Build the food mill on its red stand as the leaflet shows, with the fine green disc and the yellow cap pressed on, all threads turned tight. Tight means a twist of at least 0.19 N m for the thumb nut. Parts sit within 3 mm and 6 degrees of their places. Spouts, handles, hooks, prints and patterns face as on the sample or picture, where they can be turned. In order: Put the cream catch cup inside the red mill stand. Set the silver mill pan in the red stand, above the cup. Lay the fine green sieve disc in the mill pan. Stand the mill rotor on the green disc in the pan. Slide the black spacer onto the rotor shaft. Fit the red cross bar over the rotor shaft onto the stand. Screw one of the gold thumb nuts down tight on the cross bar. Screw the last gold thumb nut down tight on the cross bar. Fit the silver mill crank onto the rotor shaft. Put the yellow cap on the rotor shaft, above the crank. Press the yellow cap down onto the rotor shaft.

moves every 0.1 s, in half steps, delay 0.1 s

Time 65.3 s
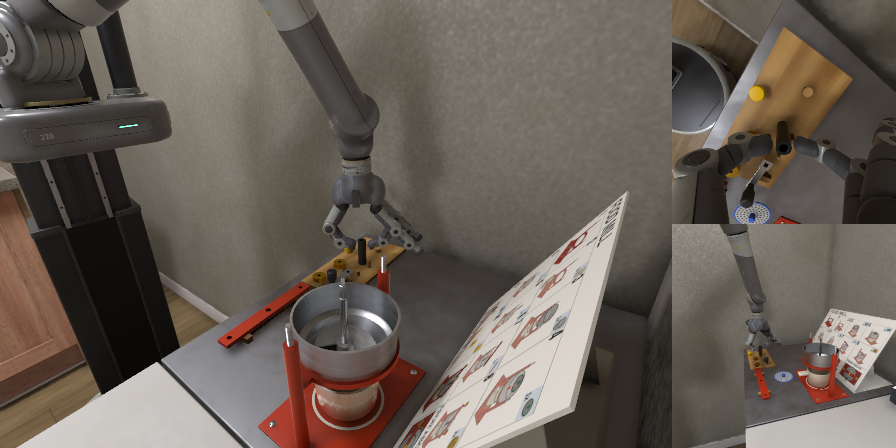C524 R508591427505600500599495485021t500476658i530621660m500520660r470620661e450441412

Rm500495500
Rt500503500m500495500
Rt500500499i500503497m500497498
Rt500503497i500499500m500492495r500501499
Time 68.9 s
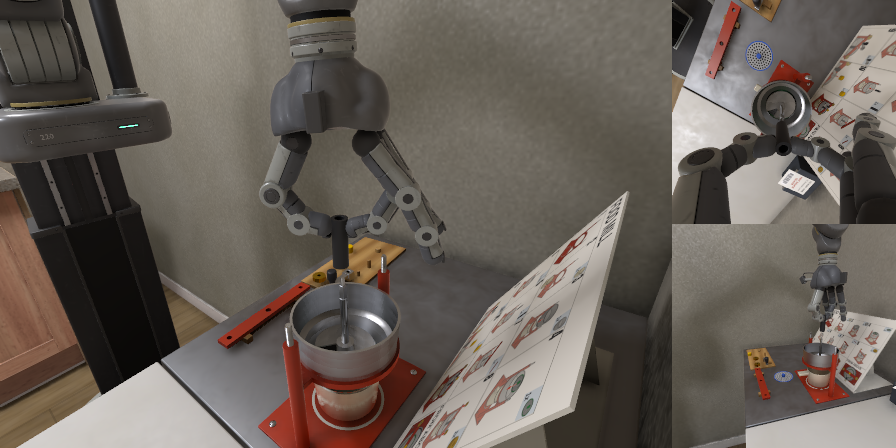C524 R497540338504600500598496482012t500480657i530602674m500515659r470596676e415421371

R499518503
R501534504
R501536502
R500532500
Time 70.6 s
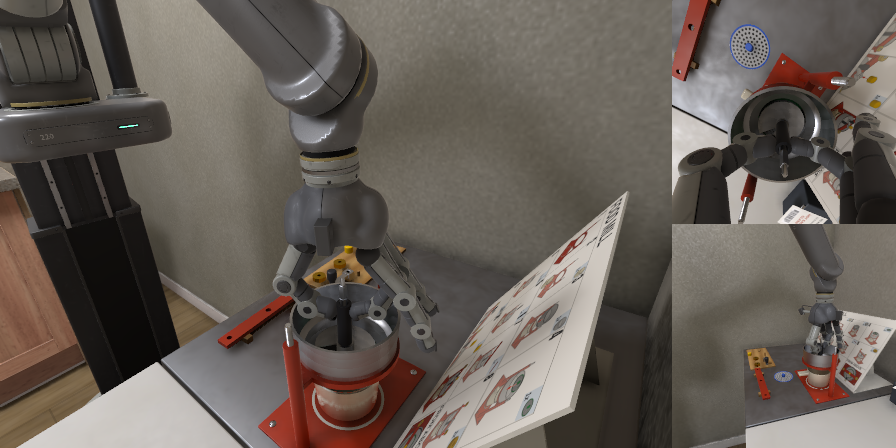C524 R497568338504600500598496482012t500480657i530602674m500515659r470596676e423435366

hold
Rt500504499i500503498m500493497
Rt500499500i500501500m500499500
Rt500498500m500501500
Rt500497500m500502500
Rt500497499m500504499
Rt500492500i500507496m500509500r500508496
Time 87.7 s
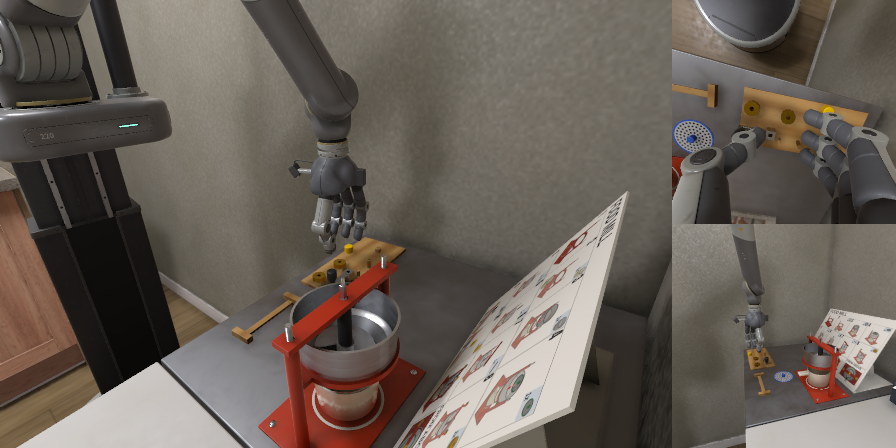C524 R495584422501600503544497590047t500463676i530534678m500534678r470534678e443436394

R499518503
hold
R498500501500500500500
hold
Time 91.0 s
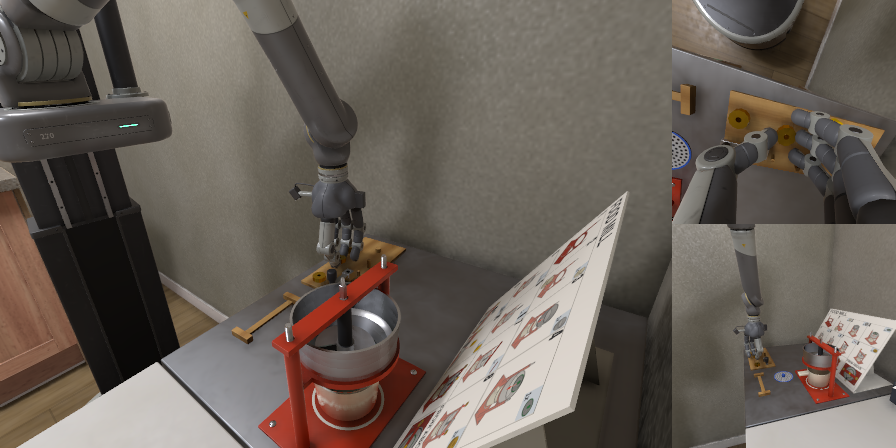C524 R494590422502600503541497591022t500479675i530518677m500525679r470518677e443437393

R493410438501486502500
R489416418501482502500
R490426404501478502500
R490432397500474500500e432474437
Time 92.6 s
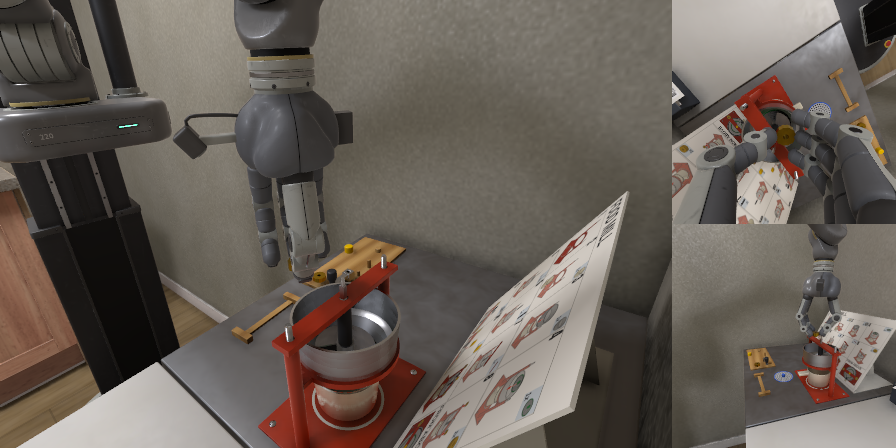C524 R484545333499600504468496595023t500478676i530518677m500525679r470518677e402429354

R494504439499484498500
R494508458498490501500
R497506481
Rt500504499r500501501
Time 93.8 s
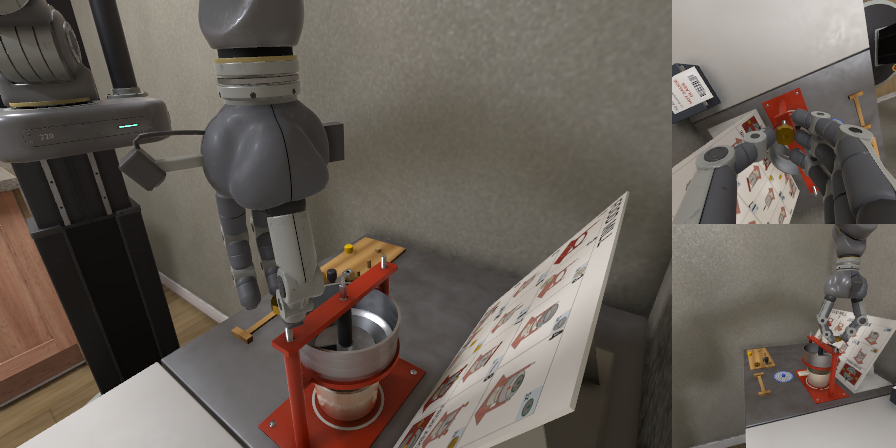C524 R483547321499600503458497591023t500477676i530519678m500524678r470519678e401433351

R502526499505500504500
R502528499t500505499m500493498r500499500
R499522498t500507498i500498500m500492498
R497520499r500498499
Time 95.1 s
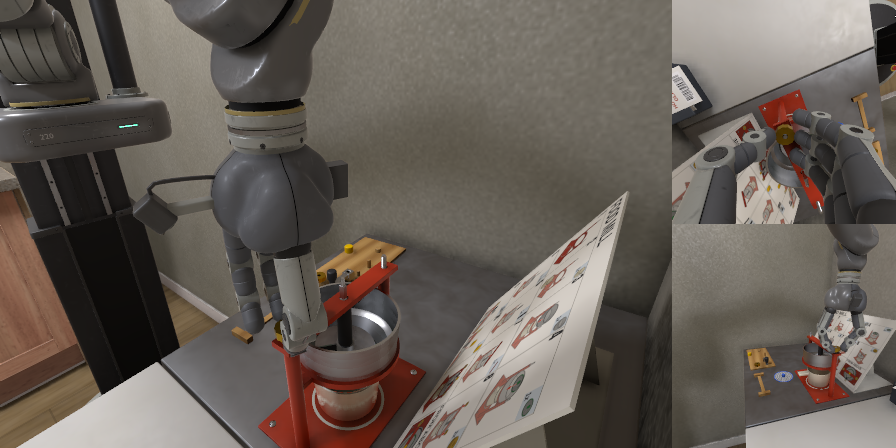C524 R483555321497600505460494591023t500477676i530519677m500524679r470520678e404438349

R499500503489562498500t500512496i500495499m500489497r500495499
R497500502492586498500e524458540
R498498501496598498500t500511496r500497499
R499498503497602499500t500510497m500491498e528476535
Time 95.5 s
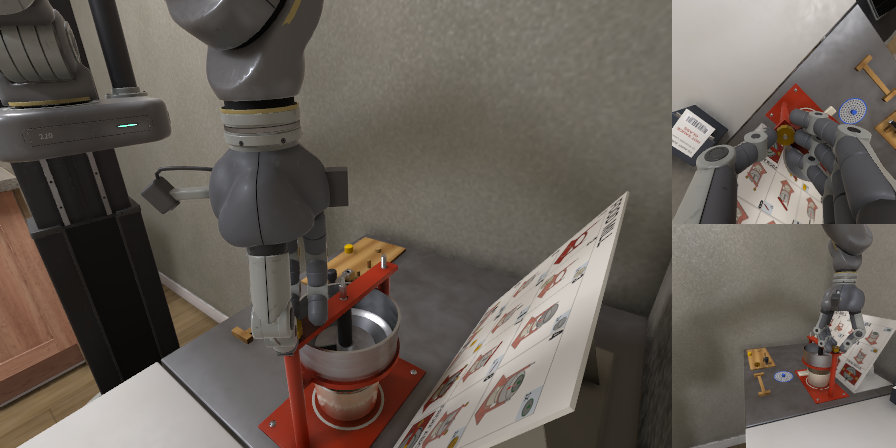C524 R482555321500600500518500598021t500479676i530515677m500524678r470516677e407432355

R498500501500604500500t500507498i500501500m500492498r500501500
R501500502500604500500t500505498
R501498502500604500500t500504499i500503501m500493498r500502501
R499500503500606500500t500503499i500503501m500494498r500503501
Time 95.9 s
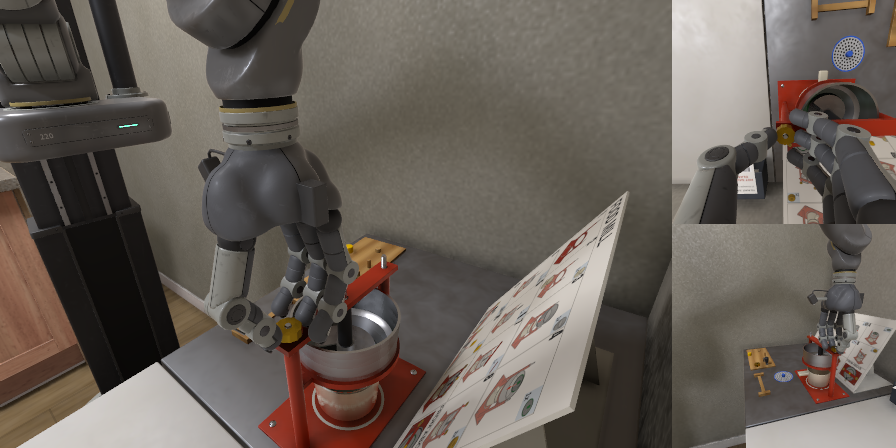C524 R482555321500600500583500556022t500478676i530516677m500524679r470516677e412429360

R499500503500606500500
R501500502500608500500t500503499
R501500502500610500500t500504499m500493498
R501500502500608500500t500506498i500499500r500499500
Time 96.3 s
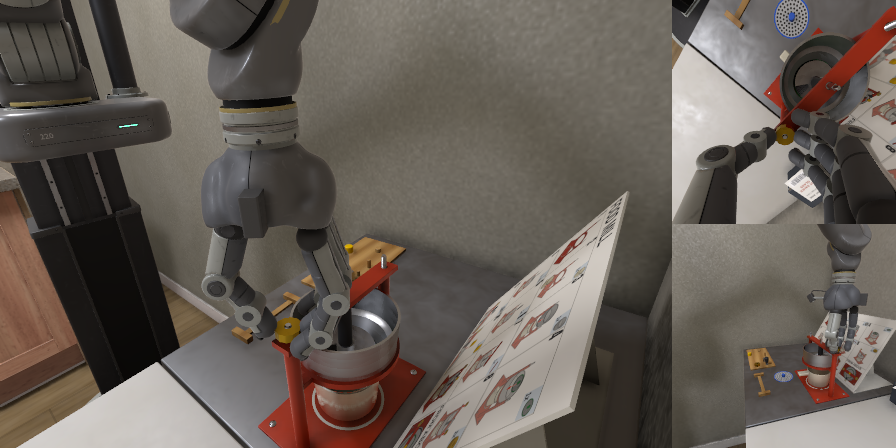C524 R482555321500600500597500477022t500477676i530518677m500523678r470518677e416427366

R501500502500608500500t500507498m500492498
R501500502498610501500
R501500502498612501500
R503500501500612500500t500506498m500493498
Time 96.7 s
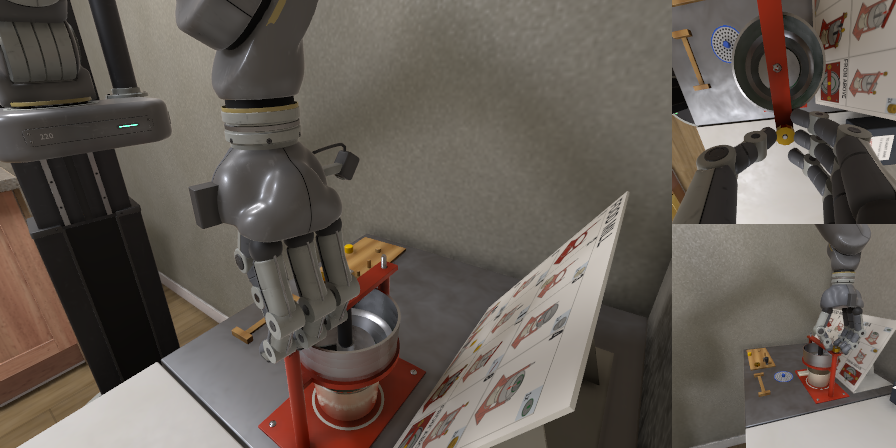C524 R482555322499600500547500412022t500478676i530517677m500523679r470517677e422426373

R502500499500614500500t500504499i500501500m500494499r500501500
R502500499500614500500t500503499
R502500499497614499500
R502500499497614499500t500503499i500501500m500495498r500501500
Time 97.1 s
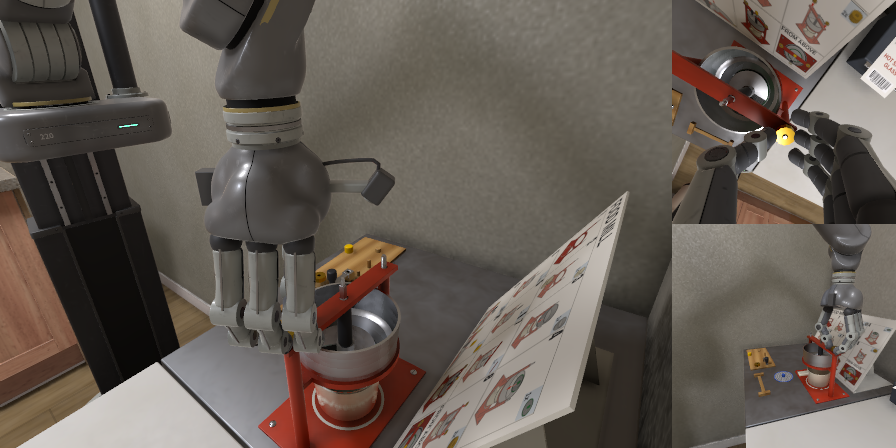C524 R483555321500600500463500407022t500478676i530518677m500523679r470518677e428427379

R500500500500614500500
R500502500500614500500
R502502499498614501500m500493498
R500500500498614501500t500505498i500499500m500492498r500499500
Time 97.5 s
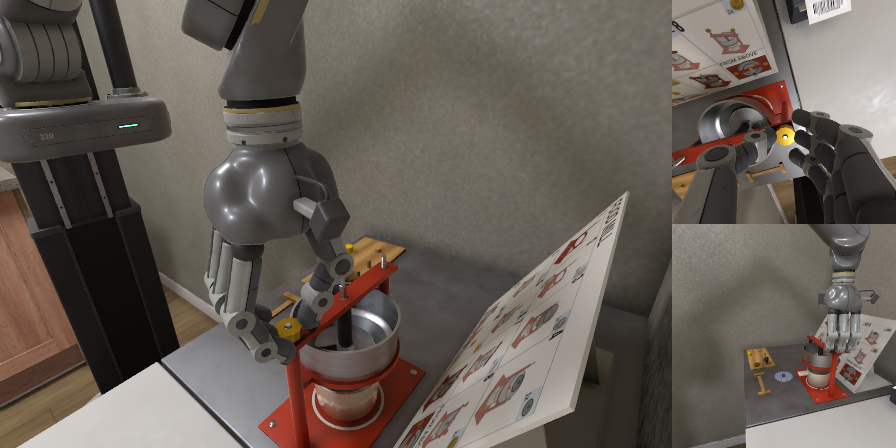C524 R483555321500600500405500469022t500478676i530518677m500524679r470519677e434429386

R499500498500614500500t500506498
R499500498500610500500
R500500500500594500500e520514523
R500500500498572501500m500493498
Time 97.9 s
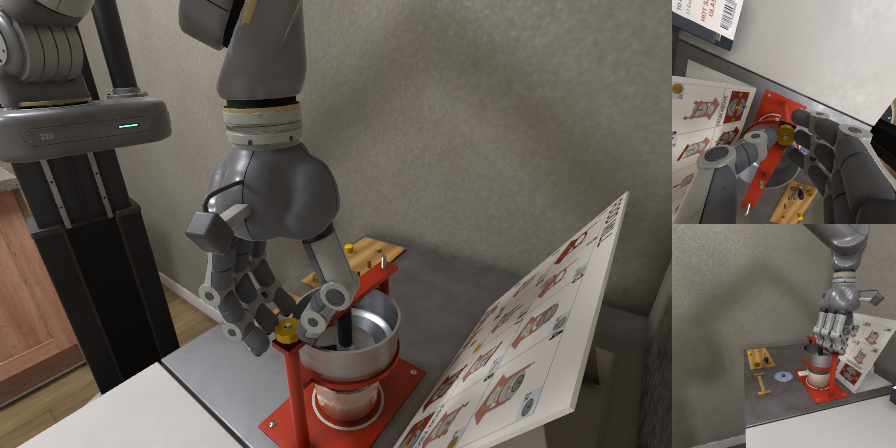C524 R483555321500600500412500548022t500478676i530518677m500524679r470518677e440433392

R500500500498540501500t500504499
R500500500500512500500
Rt500503499m500494498
Ri500501500r500501500
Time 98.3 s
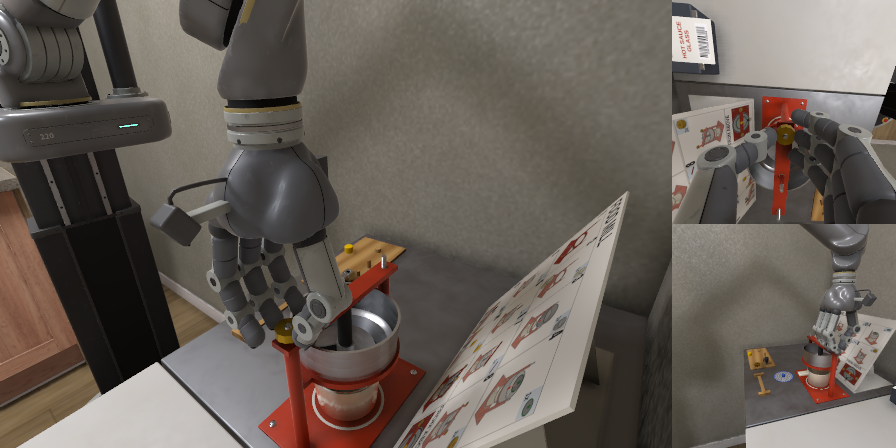C524 R483555321500600500422500563022t500478676i530518677m500524679r470518677e441434394

R500500500500500500500t500502499m500496499
Rt500501500i500501500m500499500r500501500
Rt500499500m500501500
Rt500498500i500502500m500502500r500502500
Rt500496500i500504500m500503500r500504500
Rt500494500i500505500m500504500r500505500
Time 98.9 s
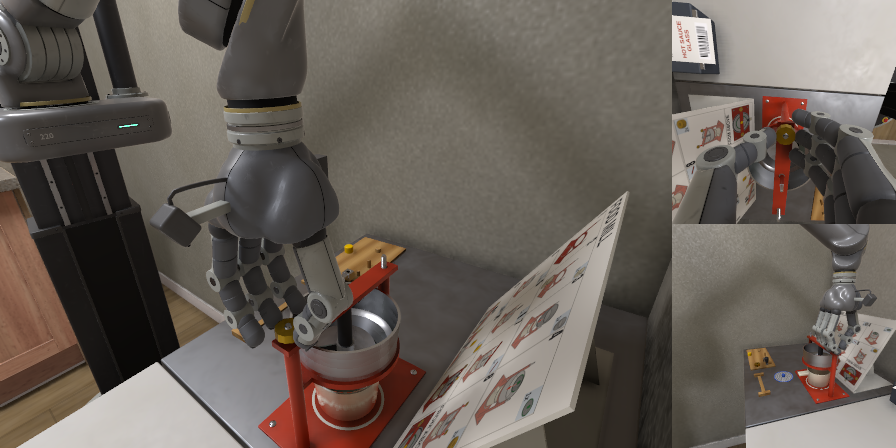C524 R483555321500600500422500563026t500476676i530520677m500526679r470520677e441434394

Rt500494499i500507500m500504499r500506500
Rm500501499r500505500
Rt500498500i500504501
Rm500498500r500502501
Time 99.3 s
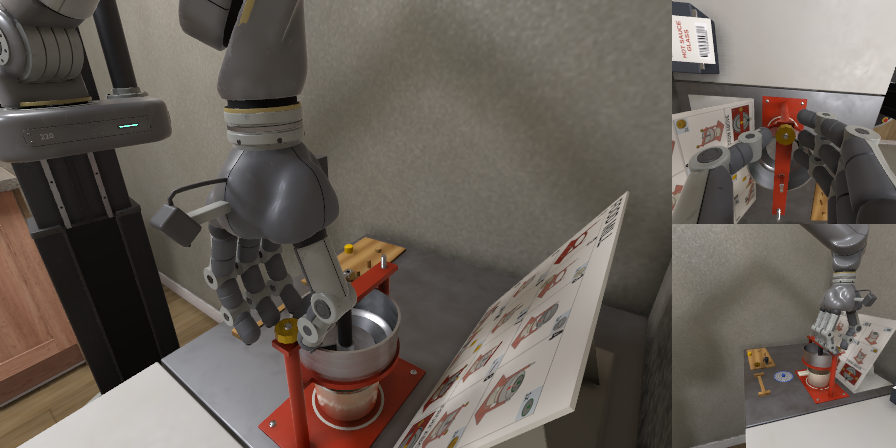C524 R483555321500600500422500563034t500471676i530526678m500529678r470526677e441434394

R498500501500494500500
R498500501500466500500m500499500
R498500501500436500500
R497498499500410500500
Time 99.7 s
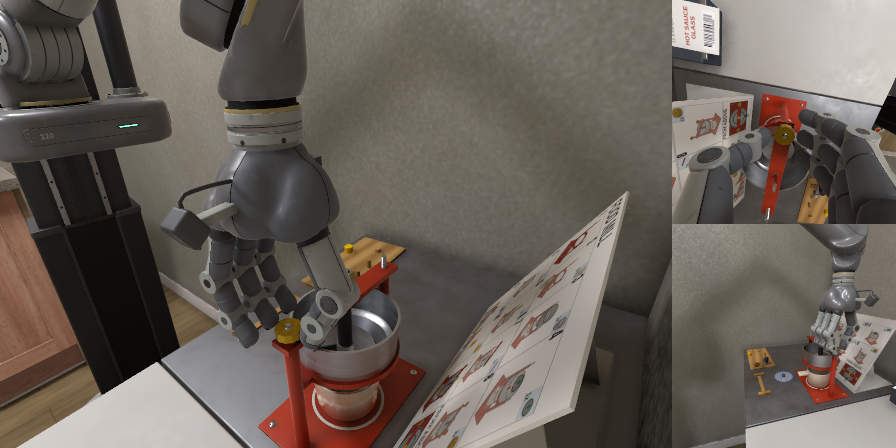C524 R483555321499600500409500541033t500471676i530527678m500527678r470527678e439432392

R500498500500394500500
R500500500500390500500
R500500500502388499500
R500500500503388501500
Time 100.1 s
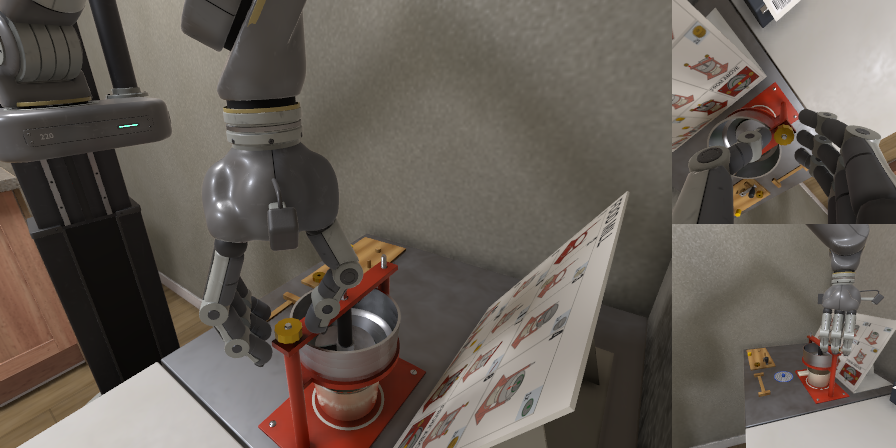C524 R482555321500600500408500460033t500471676i530527678m500527678r470527678e433429385

R500498500500388500500
R500498500500388500500
R498500501500388500500
R499500498502388499500
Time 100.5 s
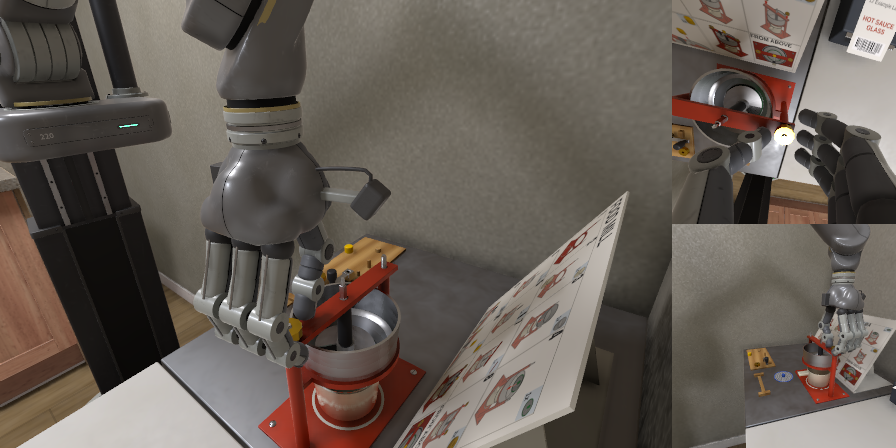C524 R482555321499600499470499404033t500471676i530527678m500527678r470527678e428427379

R500500500503388501500
R500500500500388500500
R500500500500388500500
R500498500501388502500
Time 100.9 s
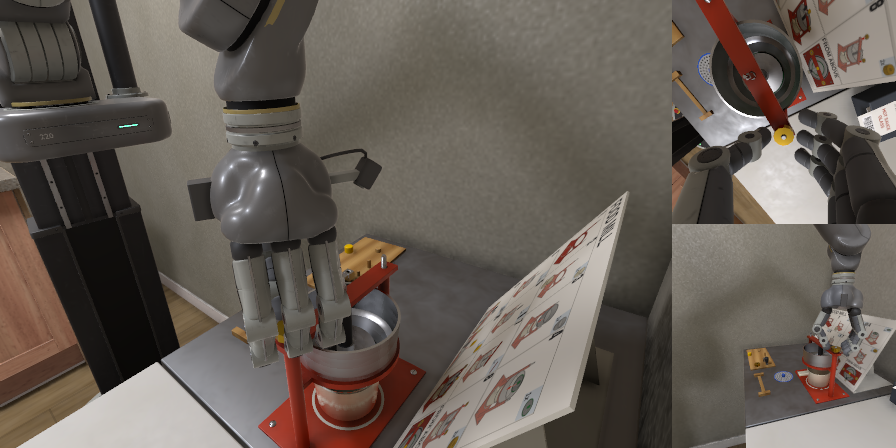C524 R483555321500600499554500416033t500471676i530527678m500527678r470527678e422426372

R500500500501390502500
R500500500502390499500
R498500501502388499500
R497500499500390500500
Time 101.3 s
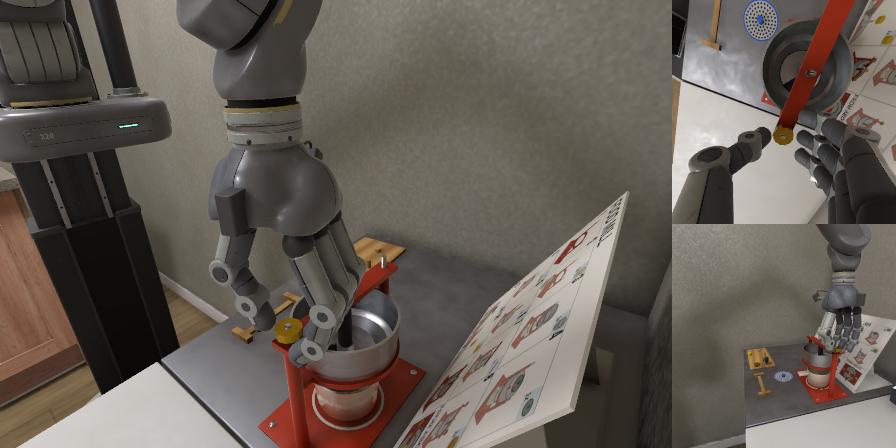C524 R482555321500600500599500485033t500471676i530527678m500527678r470527678e417427366

R500502500500392500500
R501500502501394502500
R500500500501394502500e476512470
R499500498500394500500
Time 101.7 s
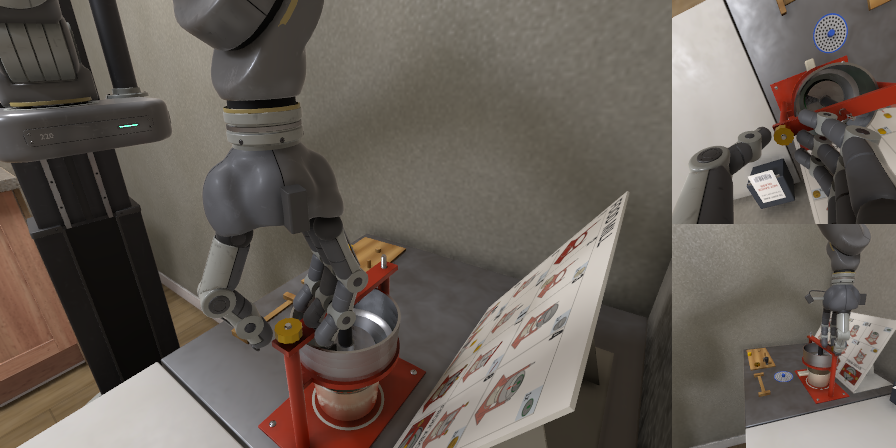C524 R483555321499600500578501562033t500471676i530527678m500527678r470527678e412429360

R499500498502394499500
R501500502503394501500
R500500500500396500500
R500500500500398500500
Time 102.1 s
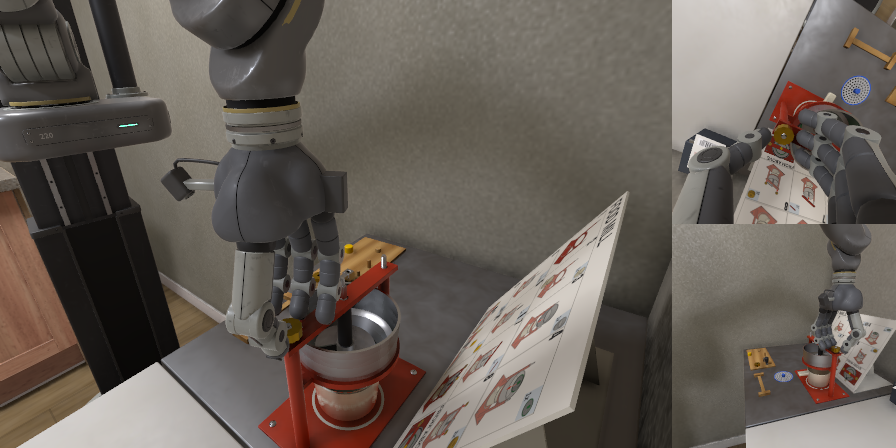C524 R483555321500600500509500600033t500471676i530527678m500527678r470527678e407432355

R498502501500398500500e471526467
R500502500500404500500e461536456
R501502497500416500500
R501500497502440499500
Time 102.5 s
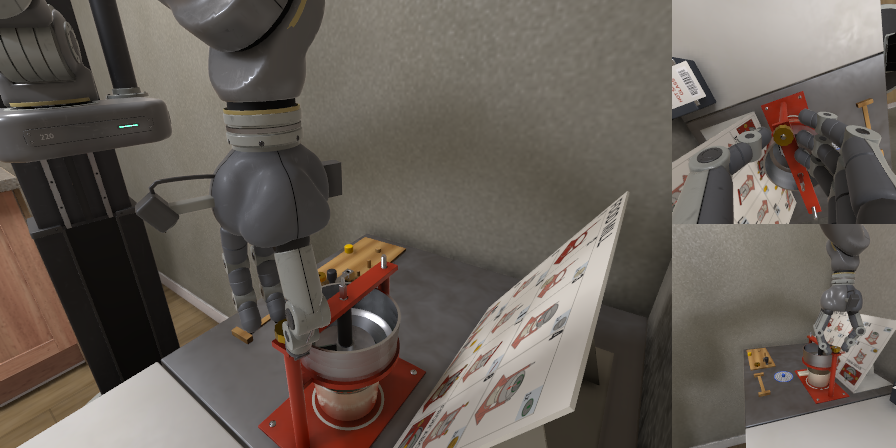C524 R482555321500600500441500581033t500471676i530527678m500527678r470527678e401437348

R501500502500470500500
hold
hold
hold
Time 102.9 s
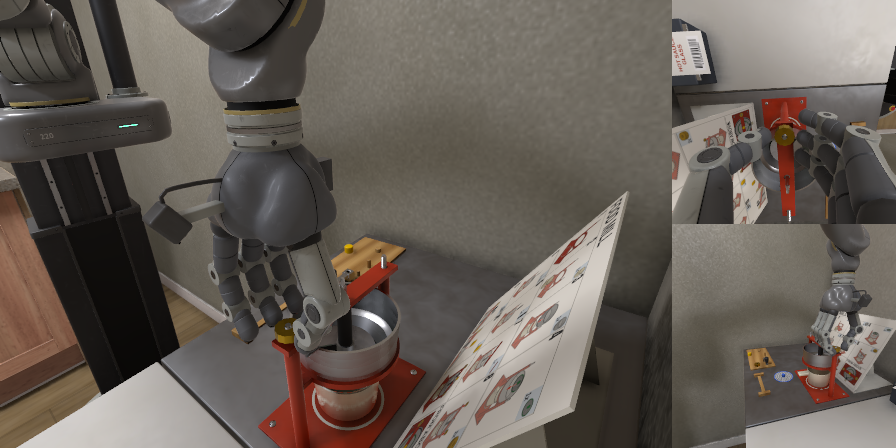C524 R483555321500600500431500572033t500471676i530527678m500527678r470527678e401438348

Rt500505500i500494500m500495500r500494500
R502500499
Rt500506500i500494500m500495500r500494500
R500500500500506500500t500501500i500499500m500499500r500499500
R500500500500532500500t500504498i500498499m500497499r500498499
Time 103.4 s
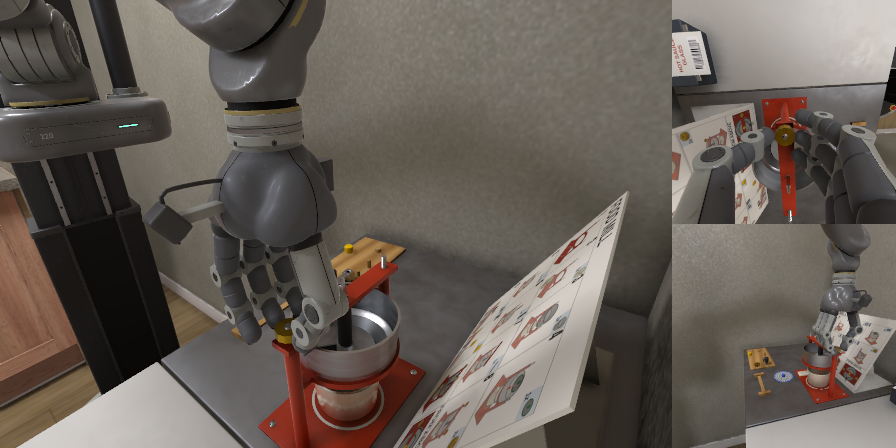C524 R483555321500600500431500573025t500476676i530522678m500524679r470521678e401438348

R500500500500562500500t500509496i500496498m500494498r500496498
R500502500500584500500t500515494i500493497m500491497r500492497e525474531
R498500501500598500500i500493498m500490497e534468540
R498498501500604500500t500514495i500494498m500488496r500494498
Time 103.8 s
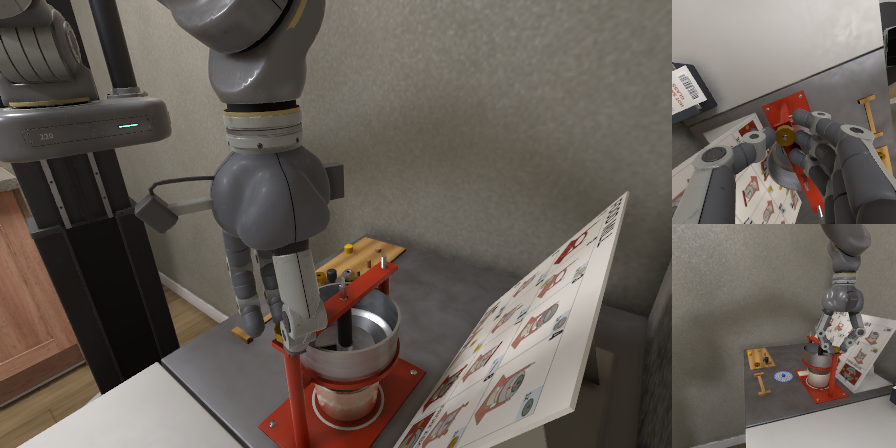C524 R483555321500600500475500597022t500479674i530517676m500525678r470516676e406433353

R498498501500604500500
R499498503500604500500m500487496
R499500503498604501500i500499500m500486496r500499500
R501498504498604501500
